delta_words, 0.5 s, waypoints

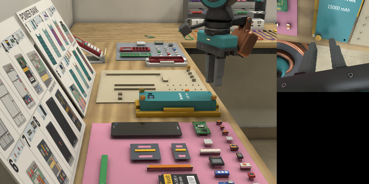R 196 296 1002, 0 100 0, -41 0 91, 24. Camera 1208, 0 31 95, 100 -1 0

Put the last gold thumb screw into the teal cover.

R left 5 up 25 away 125 ccw 43
